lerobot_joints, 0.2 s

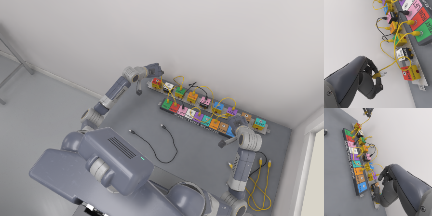R joints 55 49 -43 103 54 -90 -30, 523 -287 226, 23 -14 -96, 76 64 9, 10, tips 17 29 106, 17 65 108, 6 43 75, -10 40 66, -22 39 60. L joints 38 55 -54 76 46 -53 -59, 697 236 188, 63 32 -71, -48 87 -3, 2, tips 17 -35 106, 19 -57 108, 7 -45 63, -10 -43 56, -22 -42 51. Torso joints 640. Base. Camera -14 -200 1236, 42 24 -87, 45 -89 -3
{"right_j1.pos": 55.1, "right_j2.pos": 48.9, "right_j3.pos": -42.8, "right_j4.pos": 103.4, "right_j5.pos": 53.5, "right_j6.pos": -89.7, "right_j7.pos": -30.5, "right_grip.pos": 10, "right_thumb_x.pos": 17.4, "right_thumb_y.pos": 29.2, "right_thumb_z.pos": 106.3, "right_index_x.pos": 17.4, "right_index_y.pos": 65.2, "right_index_z.pos": 107.8, "right_middle_x.pos": 6.3, "right_middle_y.pos": 43.3, "right_middle_z.pos": 74.5, "right_ring_x.pos": -10.0, "right_ring_y.pos": 40.4, "right_ring_z.pos": 66.1, "right_little_x.pos": -21.6, "right_little_y.pos": 38.9, "right_little_z.pos": 59.8, "left_j1.pos": 38.4, "left_j2.pos": 55.3, "left_j3.pos": -53.6, "left_j4.pos": 76.0, "left_j5.pos": 45.8, "left_j6.pos": -52.8, "left_j7.pos": -58.7, "left_grip.pos": 2, "left_thumb_x.pos": 17.4, "left_thumb_y.pos": -34.7, "left_thumb_z.pos": 105.7, "left_index_x.pos": 18.6, "left_index_y.pos": -57.5, "left_index_z.pos": 107.6, "left_middle_x.pos": 6.8, "left_middle_y.pos": -45.1, "left_middle_z.pos": 62.7, "left_ring_x.pos": -9.7, "left_ring_y.pos": -42.8, "left_ring_z.pos": 56.2, "left_little_x.pos": -21.8, "left_little_y.pos": -41.9, "left_little_z.pos": 50.8, "t1.pos": 640.3, "forward.pos": 0.0, "left.pos": 0.0, "turn_left.pos": 0.0}

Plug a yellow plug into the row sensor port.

{"right_j1.pos": 55.1, "right_j2.pos": 48.9, "right_j3.pos": -42.8, "right_j4.pos": 103.4, "right_j5.pos": 53.6, "right_j6.pos": -89.7, "right_j7.pos": -30.5, "right_grip.pos": 10, "right_thumb_x.pos": 17.3, "right_thumb_y.pos": 29.1, "right_thumb_z.pos": 106.8, "right_index_x.pos": 17.2, "right_index_y.pos": 65.3, "right_index_z.pos": 107.9, "right_middle_x.pos": 6.3, "right_middle_y.pos": 43.4, "right_middle_z.pos": 74.7, "right_ring_x.pos": -10.0, "right_ring_y.pos": 40.6, "right_ring_z.pos": 65.9, "right_little_x.pos": -21.4, "right_little_y.pos": 38.9, "right_little_z.pos": 59.8, "left_j1.pos": 36.6, "left_j2.pos": 52.0, "left_j3.pos": -54.4, "left_j4.pos": 73.3, "left_j5.pos": 35.0, "left_j6.pos": -42.4, "left_j7.pos": -57.4, "left_grip.pos": 0, "left_thumb_x.pos": 20.4, "left_thumb_y.pos": -55.5, "left_thumb_z.pos": 92.9, "left_index_x.pos": 22.7, "left_index_y.pos": -37.7, "left_index_z.pos": 94.6, "left_middle_x.pos": 6.8, "left_middle_y.pos": -44.3, "left_middle_z.pos": 63.4, "left_ring_x.pos": -9.9, "left_ring_y.pos": -42.3, "left_ring_z.pos": 56.1, "left_little_x.pos": -21.4, "left_little_y.pos": -41.9, "left_little_z.pos": 50.7, "t1.pos": 640.2, "forward.pos": -0.2, "left.pos": 0.0, "turn_left.pos": 0.0}
